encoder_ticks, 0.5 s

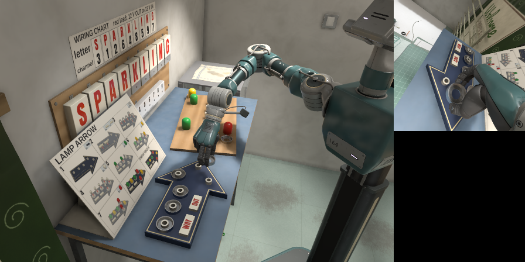R joints 60 94 -72 128 88 -43 -5, 404 -276 96, 1 1 -100, 78 62 1, 47, tips 15 15 124, 24 76 126, 6 77 126, -10 42 56, -22 42 51. Torso joints 702. Base. Camera 809 443 758, -37 -75 -55, -90 43 3
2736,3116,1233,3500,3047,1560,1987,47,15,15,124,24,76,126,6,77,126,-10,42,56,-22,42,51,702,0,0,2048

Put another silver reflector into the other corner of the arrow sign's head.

2709,2976,1224,3405,3149,1529,1709,32,16,36,120,23,66,124,6,66,122,-10,42,56,-22,42,51,702,0,0,2048
